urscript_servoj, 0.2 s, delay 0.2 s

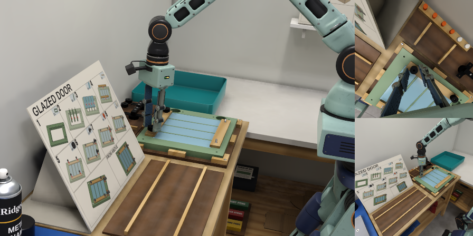R joints 9 44 17 91 -16 47 -38, 575 30 907, 0 0 -100, 80 -60 0, 34. Torso joints 392. Base. Camera 198 1592 1534, 18 -92 -35, -97 -22 9
servoj([0.1524, 0.7736, 0.2957, 1.5889, -0.2807, 0.8214, -0.6661])
rq_move(193)
set_torso([0.392])
set_base([0.000, 0.000, 0.0000])

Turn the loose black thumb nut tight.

servoj([0.3001, 0.8201, 0.5141, 1.5894, -0.4909, 0.8648, -1.4741])
